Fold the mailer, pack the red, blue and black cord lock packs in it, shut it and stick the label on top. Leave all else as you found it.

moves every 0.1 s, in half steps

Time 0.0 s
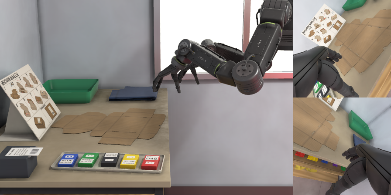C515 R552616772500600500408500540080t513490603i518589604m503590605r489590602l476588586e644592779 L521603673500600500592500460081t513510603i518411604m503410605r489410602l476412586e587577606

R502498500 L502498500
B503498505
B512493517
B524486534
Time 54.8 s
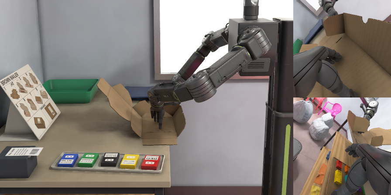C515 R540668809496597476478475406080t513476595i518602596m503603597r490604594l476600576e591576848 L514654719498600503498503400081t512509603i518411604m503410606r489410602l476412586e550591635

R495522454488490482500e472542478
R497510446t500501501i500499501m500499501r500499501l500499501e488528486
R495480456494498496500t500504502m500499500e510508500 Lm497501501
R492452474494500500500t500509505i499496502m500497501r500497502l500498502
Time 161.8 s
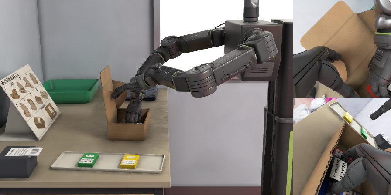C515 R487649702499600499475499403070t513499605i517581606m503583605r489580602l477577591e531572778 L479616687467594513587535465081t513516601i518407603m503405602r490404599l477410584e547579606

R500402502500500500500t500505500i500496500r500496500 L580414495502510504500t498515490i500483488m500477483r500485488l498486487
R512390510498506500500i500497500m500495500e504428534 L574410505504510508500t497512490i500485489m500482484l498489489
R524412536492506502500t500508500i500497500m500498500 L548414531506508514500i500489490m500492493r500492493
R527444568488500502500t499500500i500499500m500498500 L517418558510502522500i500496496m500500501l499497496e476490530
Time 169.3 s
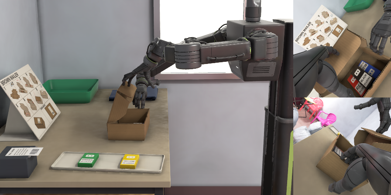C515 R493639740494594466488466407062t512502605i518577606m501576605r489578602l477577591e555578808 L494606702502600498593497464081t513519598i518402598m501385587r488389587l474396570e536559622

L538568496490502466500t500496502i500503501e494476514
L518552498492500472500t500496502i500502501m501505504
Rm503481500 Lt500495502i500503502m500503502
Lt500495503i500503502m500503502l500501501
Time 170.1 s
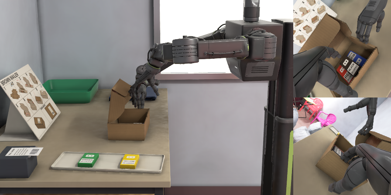C515 R492639740494594466488465407063t512502605i517577606m504577605r489578602l477577591e555578808 L500615702517598493592482464081t513506604i518411602m503401597r490391589l474395569e535556624

Rm500480499 Lt501491501i500506502m500504502r500502501
Lt500489502i500505502m500508505r500501501
Ri501499500 L502498500500500500500t500519494i500488496m500499502r499506506l502509510
L514478496504500508500t499527490i500481492m500491497r500503503l502506507
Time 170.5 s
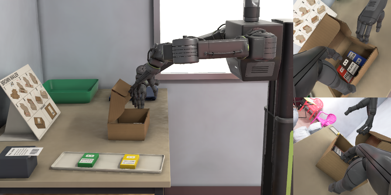C515 R492639740494594466489465407063t512502605i517577606m504577605r489578602l477577591e555578808 L500615702517598493592482464077t513499605i518414603m504406601r490394591l475396571e535556624

Rm500480499 L528456492508500518500t498528489i500480490m500487493r500499500l501505506
L528442490512500528500l500501501
L514440490514500532500t500506495l499499500
L490436496516500534500l499498498
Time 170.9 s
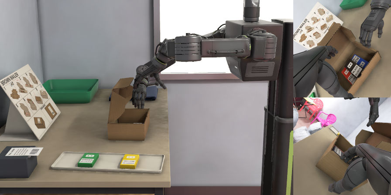C515 R492639740494594466489465407062t512502605i518576605m504577605r489578602l477577591e555578808 L504606700502600499593497464081t512527594i518394594m503394595r490393592l476401577e537552618

Ri500500499 L468436502516500536500l499497496
L448442507514500534500e506486486
L432454509512500532500e502490496
L416470513512500528500
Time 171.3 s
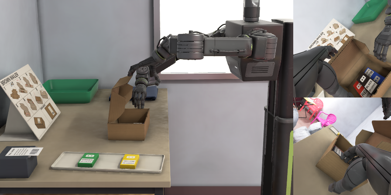C515 R492639740494594466489465407062t512502605i518576605m504577605r489578602l477577591e555578808 L496596701482598507592519465081t513527592i518394593m503393594r490393591l475400575e538550615

Ri500500501 L408484515510500524500
L430496511506500516500
L462500506504500510500
Rm500480500
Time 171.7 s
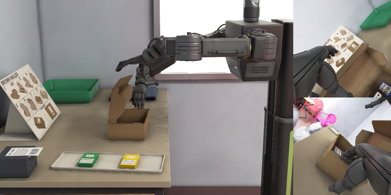C515 R492639740494594466489465407062t512502605i518576605m504577605r489578602l477577591e555578808 L483594703472595511589530465081t513527592i518394593m503393594r490393591l476400575e537552618

hold
Ri499500500
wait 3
L498502502
L498502504
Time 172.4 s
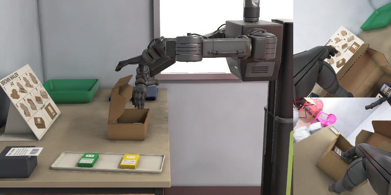C515 R492639740494594466489465407063t512502605i517577605m503577605r489578602l477577591e555578808 L483594703471595512589531466081t513527592i518394593m503393594r490393591l475399575e537553617

Rm500479499
hold
hold
R504528500496502498500 L482518502t500499502i500503502m500503502r500502502l500500501
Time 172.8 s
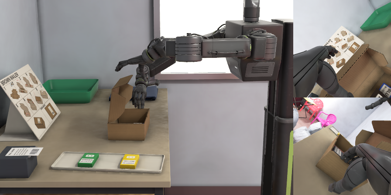C515 R492639740494594466489465407062t512502605i517577605m503577605r489578602l477577591e555578808 L483594704471595512589531466081t513527592i518394593m503393594r490393592l475399575e537553618

R504532500484506500500i501500500e514540494 L464534504t500498502m500502501r500505504l501503503
R506536500476508502500e524556494 L454546505498500498500t500486508i500510505m500506502
R506536502472508502500e528564490 L454550505498500494500t500497502i500505503m500504503r500505503l501504503
R506536500472508502500e526566484 L466550504494500486500t500498501i500503503m500504503r500505503l500504503
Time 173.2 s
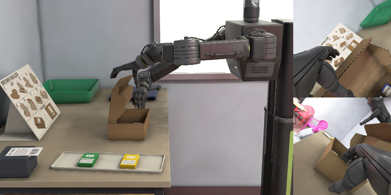C515 R493641740490586449487448415062t512502605i518577605m503577606r489578602l477577591e559585808 L475602704473596511589529465081t513520598i517401598m503399598r490399596l476403579e536556621

R504534498472508502500e524562480 L482548502490500478500t500502499i500501502m500503503
R504530496482506502500i499500500e516544482 L516534500488500470500t500499501m500503503
Ri499499500m500479498e506524488 L548518497486500466500t500498502
L570510493486500464500t500494503i500505502m500502501
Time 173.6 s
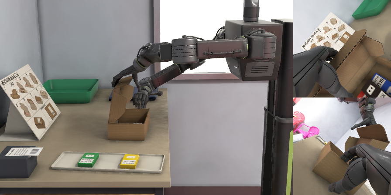C515 R493642740487578438486437424063t512502605i517577605m504578606r489578602l477577591e563593806 L479607704490599504593511464081t513520599i517402599m503402601r490402598l476405580e535555625

L576512491486502464500t500486505i500511504m500505501r500506503l500505505
L574520491486500466500t500500499i501500500m500501500r499500500l500500501e500486502
Rm500478497 L572528493486500470500t500504498m500499500r500499499e500492502
Ri500498500 L568536493488500474500i500496498e498500506
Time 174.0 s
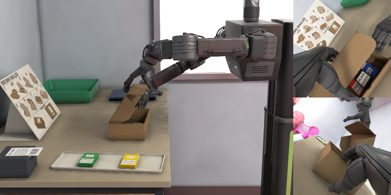C515 R493642739487578438486437424063t512502605i517577605m503578606r489578602l477577591e563593806 L492611703509600496593491464081t513517599i518401599m503403601r489403598l476406581e535553625

L562538495490502478500t500503499
Rm500478497 L544530497494502484500
Li501502501
Rm500478497 Li501503502
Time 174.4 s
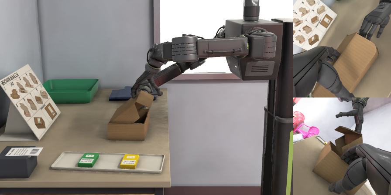C515 R493642739487578438486437424063t512502605i517577605m503578605r489578602l477577591e563593805 L500615702517598493592482464081t513518599i517400598m503401600r490402597l476405581e535554625

L502502498500500498500i501504502m500502500
Ri501498500 Lm500503500
Rm500477497 Li501504502
L496496500t500502499i501502500m500500499r500498499l500498498
L492486500498500496500m500499499
